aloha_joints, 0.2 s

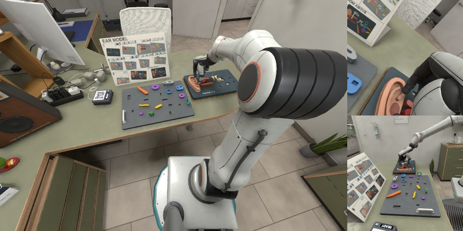R joints 7 9 105 14 38 -46, 668 -5 87, 0 0 -100, 97 23 0, 28, tips 22 32 176, 22 101 178, 9 61 105, -14 57 94, -31 55 85. Torso joints 297. Camera 13 156 602, 56 0 -83, 0 -100 0
[0.120, 0.158, 1.835, 0.239, 0.658, -0.803, 0.21, 0.022, 0.032, 0.176, 0.022, 0.101, 0.178, 0.009, 0.061, 0.105, -0.014, 0.057, 0.094, -0.031, 0.055, 0.085, 0.297]

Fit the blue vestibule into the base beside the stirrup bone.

[0.012, 0.115, 1.888, 0.150, 0.608, -0.616, 0.21, 0.022, 0.032, 0.176, 0.022, 0.101, 0.178, 0.009, 0.062, 0.106, -0.014, 0.057, 0.094, -0.030, 0.056, 0.084, 0.297]
